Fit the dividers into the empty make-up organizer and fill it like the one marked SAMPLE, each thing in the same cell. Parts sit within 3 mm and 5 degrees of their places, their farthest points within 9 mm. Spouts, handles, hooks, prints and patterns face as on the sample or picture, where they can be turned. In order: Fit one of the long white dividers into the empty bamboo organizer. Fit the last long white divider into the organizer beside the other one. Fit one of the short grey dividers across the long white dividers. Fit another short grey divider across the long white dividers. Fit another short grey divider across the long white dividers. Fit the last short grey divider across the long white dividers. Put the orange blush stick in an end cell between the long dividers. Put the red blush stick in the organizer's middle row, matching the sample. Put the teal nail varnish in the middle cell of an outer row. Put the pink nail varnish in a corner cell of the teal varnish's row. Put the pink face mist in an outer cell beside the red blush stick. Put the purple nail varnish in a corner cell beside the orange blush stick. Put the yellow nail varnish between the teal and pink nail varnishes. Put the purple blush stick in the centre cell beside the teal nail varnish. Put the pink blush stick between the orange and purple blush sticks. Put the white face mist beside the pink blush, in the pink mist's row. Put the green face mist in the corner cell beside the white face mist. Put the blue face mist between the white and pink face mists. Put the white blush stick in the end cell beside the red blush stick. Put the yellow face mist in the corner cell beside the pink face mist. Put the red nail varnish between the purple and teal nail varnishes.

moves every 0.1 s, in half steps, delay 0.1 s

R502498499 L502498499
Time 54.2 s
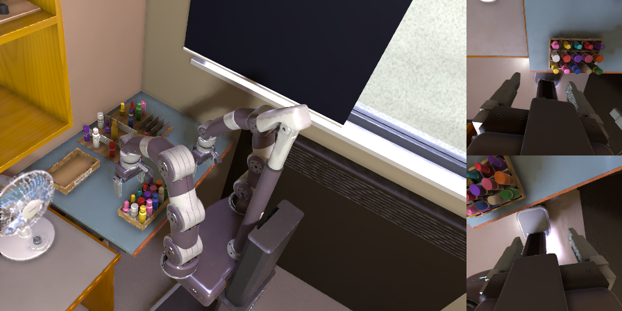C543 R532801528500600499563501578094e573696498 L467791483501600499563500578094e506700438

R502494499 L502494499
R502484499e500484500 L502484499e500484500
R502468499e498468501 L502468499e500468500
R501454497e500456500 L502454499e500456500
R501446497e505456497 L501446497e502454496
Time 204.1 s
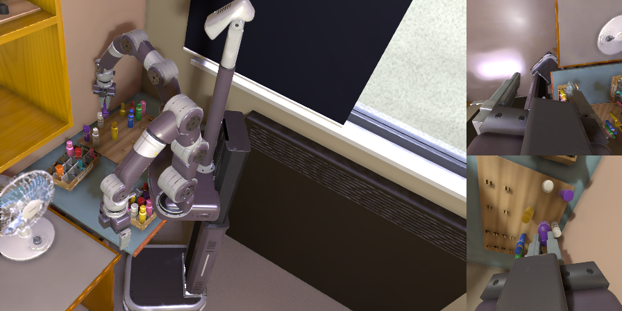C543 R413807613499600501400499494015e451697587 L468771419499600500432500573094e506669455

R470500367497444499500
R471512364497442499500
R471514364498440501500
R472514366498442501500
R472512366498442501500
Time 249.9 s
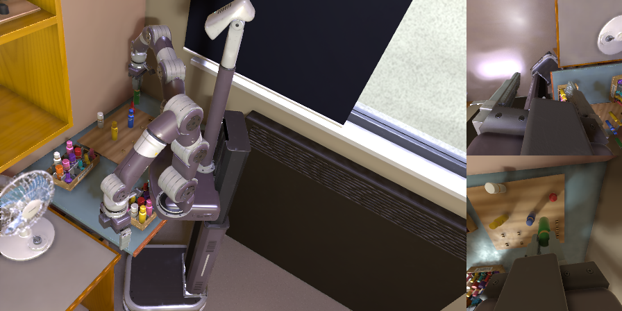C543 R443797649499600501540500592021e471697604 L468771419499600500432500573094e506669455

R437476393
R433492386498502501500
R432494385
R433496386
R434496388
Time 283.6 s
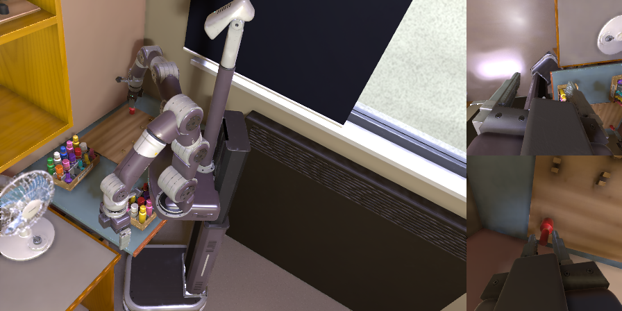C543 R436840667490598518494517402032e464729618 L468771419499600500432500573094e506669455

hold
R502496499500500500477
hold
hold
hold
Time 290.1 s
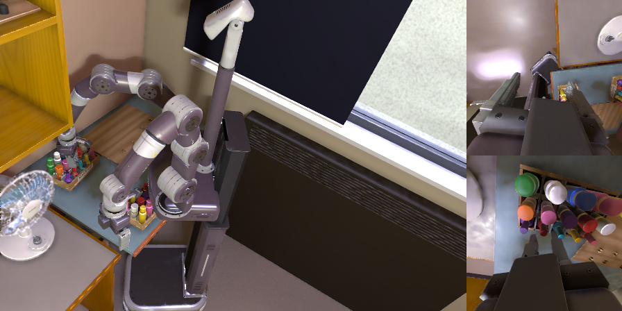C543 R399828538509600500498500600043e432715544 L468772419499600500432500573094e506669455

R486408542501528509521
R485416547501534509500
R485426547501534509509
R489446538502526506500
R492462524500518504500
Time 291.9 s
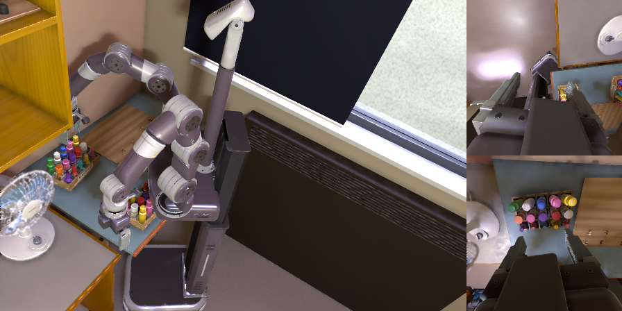C543 R394804550500600500528500596080e443696552 L468772419499600500432500573094e506669455

hold
hold
hold
hold
hold
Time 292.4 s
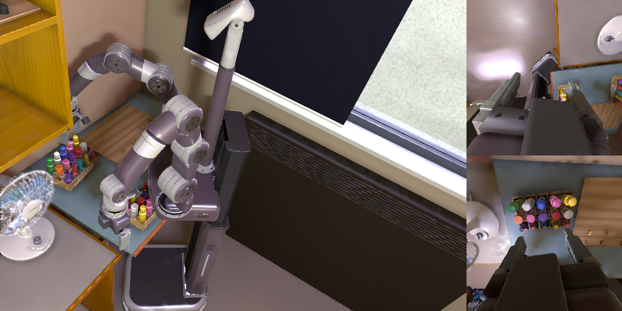C543 R394804550500600500528500596080e443696552 L468772419499600500432500573094e506669455

done
